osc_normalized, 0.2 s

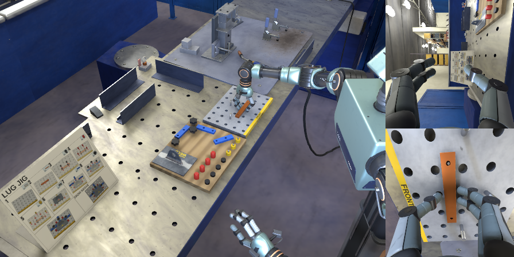R 396 -666 30, 0 0 -100, 86 -51 0, 29, tips 0 -24 145, 12 22 146, -12 22 146. L 501 199 256, 65 -76 2, 5 2 -100, 55, tips 0 37 145, 12 -35 146, -12 -35 146. Base. Camera 589 884 1283, 4 -74 -67, -100 -3 -3

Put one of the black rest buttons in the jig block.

[0.021, 0.064, 0.114, 0.001, 0.000, -0.028, 0.54, 0.000, 0.000, 0.000, 0.000, 0.000, 0.000, 0.000, 0.000, 0.000, 0.000, 0.000, 0.000, 0.000, 0.000, 0.000, 0.12, 0.000, 0.000, 0.000, 0.000, 0.000, 0.000, 0.000, 0.000, 0.000, 0.000, 0.000, 0.000]
